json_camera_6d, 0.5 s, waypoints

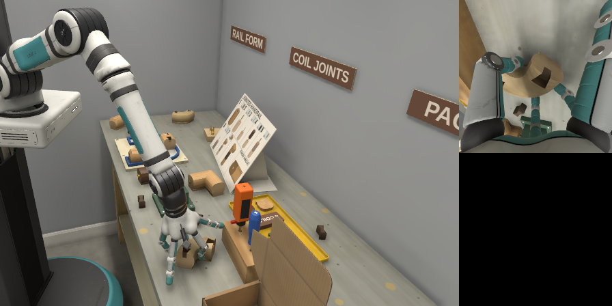R -116 274 1001, 15 82 54, -80 -22 56, 73, tips 0 -45 147, 114 -37 128, 26 37 146, -26 36 147, -110 -36 132. Base. Camera 1520, 7 -89 -45
{"arm": {"position": [-0.116, 0.274, 1.001], "rotation": [-0.583, 0.521, -0.623, -0.798, -0.221, 0.561], "gripper": 0.073, "thumb": [0.000, -0.045, 0.147], "index": [0.114, -0.037, 0.128], "middle": [0.026, 0.037, 0.146], "ring": [-0.026, 0.036, 0.147], "little": [-0.110, -0.036, 0.132]}, "base": [0.000, 0.000, 0.000]}

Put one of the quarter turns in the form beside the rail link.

{"arm": {"position": [-0.116, 0.274, 1.000], "rotation": [-0.583, 0.521, -0.623, -0.797, -0.220, 0.563], "gripper": 0.063, "thumb": [0.000, -0.040, 0.147], "index": [0.113, -0.037, 0.129], "middle": [0.024, 0.033, 0.147], "ring": [-0.023, 0.031, 0.147], "little": [-0.113, -0.037, 0.129]}, "base": [0.000, 0.000, 0.000]}
